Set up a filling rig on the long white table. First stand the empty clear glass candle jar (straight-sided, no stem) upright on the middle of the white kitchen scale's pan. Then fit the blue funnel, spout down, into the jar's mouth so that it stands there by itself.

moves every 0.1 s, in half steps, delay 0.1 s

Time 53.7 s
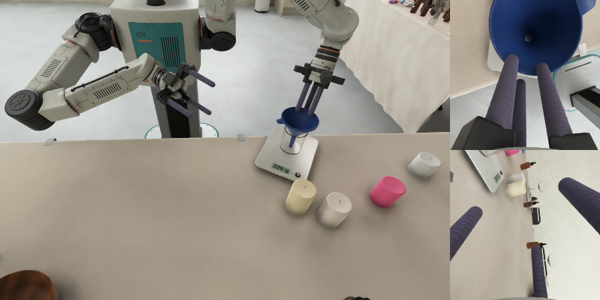C547 R487609401581514443539414534116e345621405 L566615404479591465402479503032e498508451

L509436520e488492521
R498498501 L507434517500500500540e489490524
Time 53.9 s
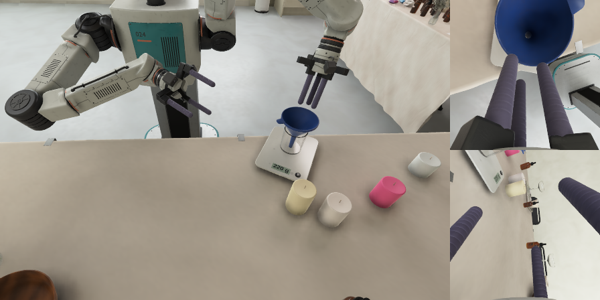C547 R487609401581514443539414534116e345621405 L567609406480591465402479503041e497506454

L507436515500500500533e491490524
L504442511500500500540e494490521
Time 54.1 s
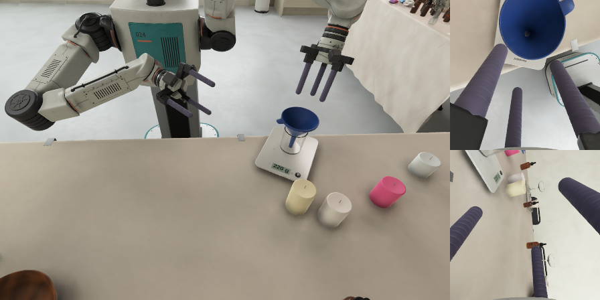C547 R487609401581514443539414534116e345621405 L568602408480591465402480503081e495505457

L503448510500500500533e492496509
L502460508e490502495
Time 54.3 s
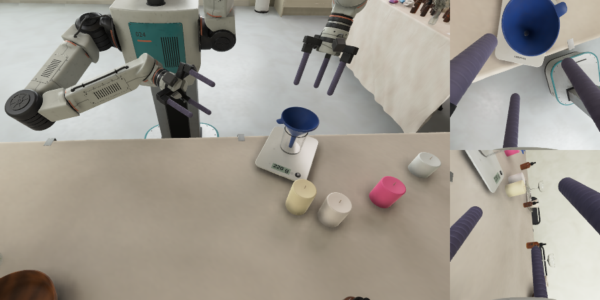C547 R487609401581514443539414534116e345621405 L569596409480591465402480503113e494504460

L500474506e492506488
L499484503e494506489
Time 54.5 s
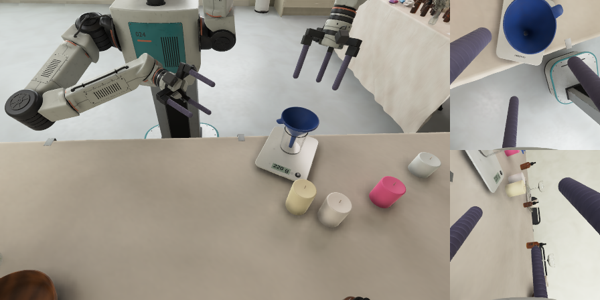C547 R487609401581514443539414534116e345621405 L569592410480591465402480503116e493504460

hold
hold
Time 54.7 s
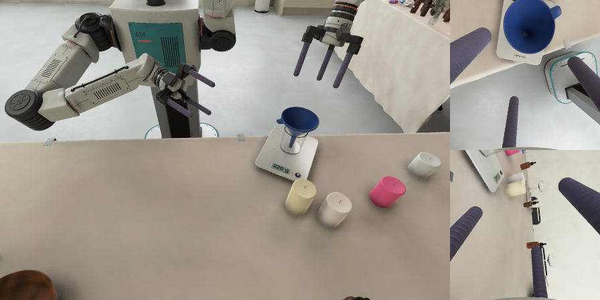C547 R487609401581514443539414534116e345621405 L569591410480591465402479503116e492504459

hold
L499498503
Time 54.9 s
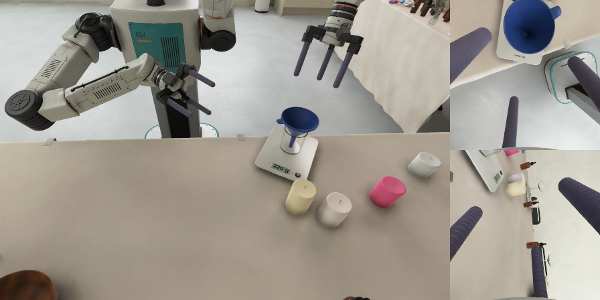C547 R487609401581514443539414534116e345621405 L569591410480591465402479503116e492505459

hold
hold
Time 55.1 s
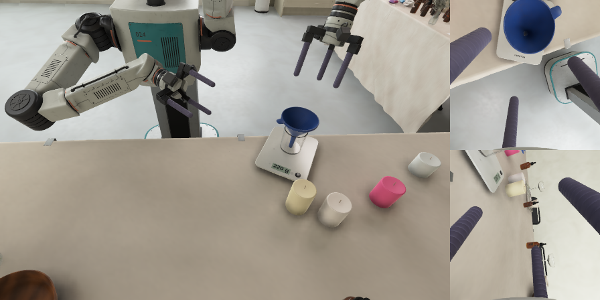C547 R487609401581514443539414534116e345621405 L569591410480591465402479503116e492504459

hold
hold
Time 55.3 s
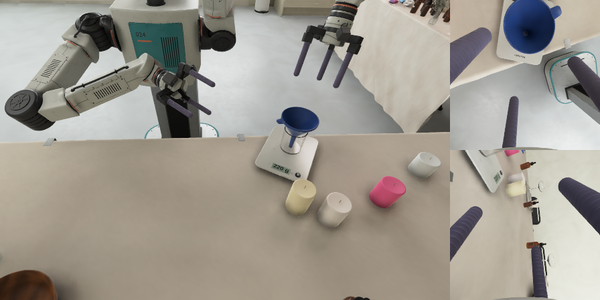C547 R487609401581514443539414534116e345621405 L569591410480591465402479503116e492504459

hold
hold
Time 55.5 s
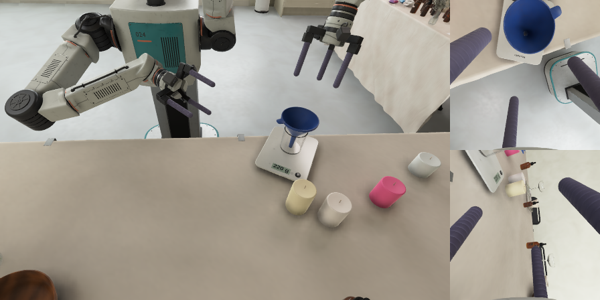C547 R487609401581514443539414534116e345621405 L569591410480591465402479503116e492504459

done
